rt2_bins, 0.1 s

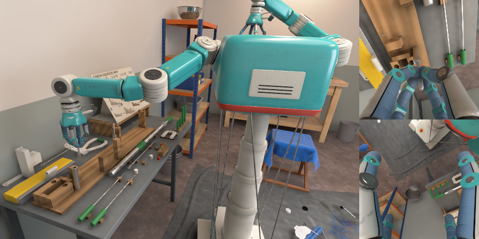R 290 23 579, 0 0 -100, 0 100 0, 126, tips 0 -73 123, 72 0 123, 0 72 123, -72 0 123. L -284 716 204, -4 -5 -100, 28 -96 4, 1, tips 0 7 122, 6 0 123, 0 -7 123, -9 0 123. Base. Camera -920 296 584, 93 7 -37, 9 -99 4

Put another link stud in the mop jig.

0 128 128 128 128 128 128 0 128 128 128 128 128 128 128 128 128 128 128 128 123 132 128 128 128 128 255 128 128 128 128 128 128 128 128 128 128 128 128 128 128 128
